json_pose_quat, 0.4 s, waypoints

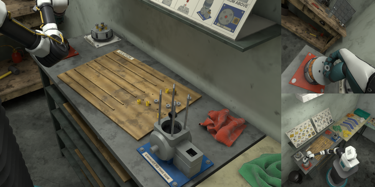R 529 -395 128, 4 1 -100, 97 24 4, 14, tips 16 32 124, 24 60 125, 7 61 125, -10 43 56, -22 41 51. Base. Camera -859 -412 759, 76 -23 -61, -29 -96 0
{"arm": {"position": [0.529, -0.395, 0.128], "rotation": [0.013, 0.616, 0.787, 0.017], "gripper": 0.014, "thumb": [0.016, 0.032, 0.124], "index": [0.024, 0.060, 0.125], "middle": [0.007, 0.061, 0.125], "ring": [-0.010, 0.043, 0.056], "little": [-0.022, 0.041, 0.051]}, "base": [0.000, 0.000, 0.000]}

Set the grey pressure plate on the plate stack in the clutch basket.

{"arm": {"position": [0.537, -0.388, 0.121], "rotation": [0.013, 0.609, 0.793, 0.018], "gripper": 0.000, "thumb": [0.018, 0.048, 0.119], "index": [0.023, 0.052, 0.122], "middle": [0.006, 0.052, 0.121], "little": [-0.021, 0.041, 0.051]}}
